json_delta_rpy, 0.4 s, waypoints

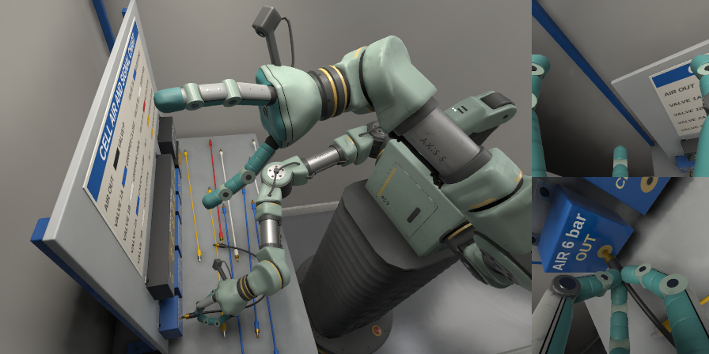R 701 40 930, 78 -7 -63, -62 5 -78, 2, tips 0 -7 144, 10 4 146, -9 4 146. L 655 42 1535, 98 0 -17, 0 -100 0, 142, tips 0 82 147, 71 -41 147, -71 -41 147. Base. Camera 673 287 1732, -29 -61 -74, -93 35 8

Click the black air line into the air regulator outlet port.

{"right": {"position": {"x": 7.0, "y": -2.7, "z": -0.7}, "grip": 0.00, "thumb": {"thumb_x": 0.0, "thumb_y": 1.8, "thumb_z": -0.9}, "index": {"index_x": -7.2, "index_y": -2.2, "index_z": -3.4}, "middle": {"middle_x": 7.3, "middle_y": -2.1, "middle_z": -3.5}}, "left": {"position": {"x": 0.0, "y": -0.1, "z": 0.0}, "rotation": {"roll": 0.1, "pitch": 0.0, "yaw": 0.0}}, "base": {"forward": 0.0, "left": 0.1, "turn_left": 0.0}}
